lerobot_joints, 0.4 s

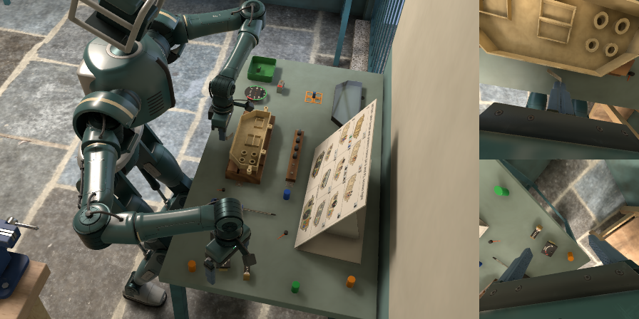R joints 84 75 -75 92 -91 99 -134, 438 -454 144, 0 1 -100, -49 -87 -1, 110. L joints 98 27 -106 128 -92 75 -80, 302 60 67, 0 -1 -100, -1 -100 1, 0. Torso joints 379. Base. Camera 579 -1102 1256, -12 66 -74, 98 21 3
{"right_j1.pos": 83.7, "right_j2.pos": 74.9, "right_j3.pos": -75.3, "right_j4.pos": 92.3, "right_j5.pos": -90.8, "right_j6.pos": 98.6, "right_j7.pos": -133.7, "right_grip.pos": 100, "left_j1.pos": 98.4, "left_j2.pos": 26.8, "left_j3.pos": -106.3, "left_j4.pos": 127.9, "left_j5.pos": -92.0, "left_j6.pos": 75.0, "left_j7.pos": -80.4, "left_grip.pos": 0, "t1.pos": 378.9, "forward.pos": 0.0, "left.pos": 0.0, "turn_left.pos": 0.0}

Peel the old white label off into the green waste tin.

{"right_j1.pos": 83.7, "right_j2.pos": 74.9, "right_j3.pos": -75.3, "right_j4.pos": 92.3, "right_j5.pos": -90.8, "right_j6.pos": 98.6, "right_j7.pos": -133.7, "right_grip.pos": 100, "left_j1.pos": 102.9, "left_j2.pos": 43.7, "left_j3.pos": -105.0, "left_j4.pos": 133.5, "left_j5.pos": -87.4, "left_j6.pos": 78.8, "left_j7.pos": -87.9, "left_grip.pos": 0, "t1.pos": 378.8, "forward.pos": 0.0, "left.pos": 0.0, "turn_left.pos": 0.0}
